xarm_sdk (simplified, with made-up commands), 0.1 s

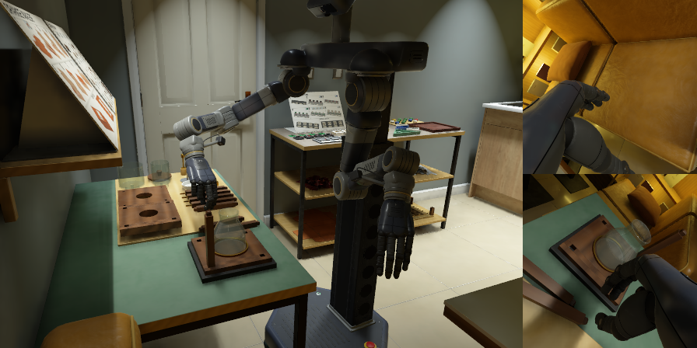R 518 37 108, 6 -2 -100, -12 99 -3, 25, tips 15 27 125, 24 67 125, 7 67 126, -10 41 66, -21 39 59. L 223 481 86, 0 0 -100, -70 -72 0, 96, tips 15 12 123, 21 -106 124, 4 -106 125, -13 -107 122, -28 -104 102. Base. Camera 810 1046 547, -41 -86 -32, -90 43 0
right.set_servo_cartesian([517.9, 37.0, 108.2, -178.5, 3.2, -173.2])
right.set_gripper_position(221)
right.move_thumb(14.8, 26.8, 124.8)
right.move_index(23.6, 67.0, 125.4)
right.move_middle(6.7, 66.5, 125.5)
right.move_ring(-10.0, 40.6, 65.9)
right.move_little(-21.5, 38.8, 59.2)
left.set_servo_cartesian([223.0, 481.4, 86.1, -179.9, 0.1, -44.2])
left.set_gripper_position(850)
left.move_thumb(15.0, 12.0, 123.1)
left.move_index(21.1, -105.7, 124.2)
left.move_middle(4.0, -106.2, 125.3)
left.move_ring(-12.6, -106.9, 121.5)
left.move_little(-28.2, -104.4, 102.2)
base.move(0.0, 0.0, 0.0)

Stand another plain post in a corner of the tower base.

right.set_servo_cartesian([518.5, 31.4, 96.2, -179.0, -5.5, -172.1])
right.set_gripper_position(223)
right.move_thumb(14.7, 27.3, 124.8)
right.move_index(23.6, 66.9, 125.4)
right.move_middle(6.6, 67.0, 125.6)
right.move_ring(-10.0, 40.6, 66.1)
right.move_little(-21.2, 38.8, 59.2)
left.set_servo_cartesian([222.8, 481.4, 86.2, -179.9, 0.2, -44.2])
base.move(0.1, 0.0, 0.0)
